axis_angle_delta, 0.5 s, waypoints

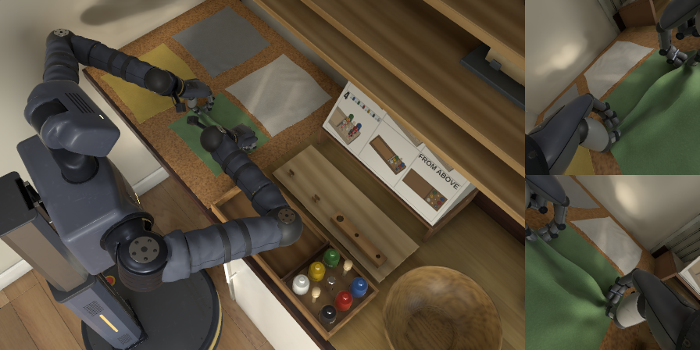R 479 63 16, 3 1 -100, 96 29 3, 5, tips 16 39 121, 23 59 124, 6 59 123, -10 40 63, -21 39 57. L 457 253 16, 4 0 -100, -100 6 -4, 6, tips 16 -37 123, 23 -58 124, 6 -59 124, -10 -41 57, -21 -41 52. Base. Camera 67 -691 1332, 27 42 -87, 84 -55 0

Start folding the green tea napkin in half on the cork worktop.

right position: 0.0 0.0 0.0; gripper: 2.3; thumb: -0.2 -1.1 0.3; index: 0.1 0.7 0.1; middle: 0.0 0.7 0.2; ring: 0.0 0.0 0.1; little: 0.0 0.0 0.1
left position: 0.0 0.0 -0.1; gripper: 2.2; thumb: 0.0 0.9 0.1; index: 0.1 -0.8 0.1; middle: 0.0 -0.7 0.1; ring: 0.0 0.1 0.7; little: 0.0 0.1 0.6
base: 0.0 0.0 0.0
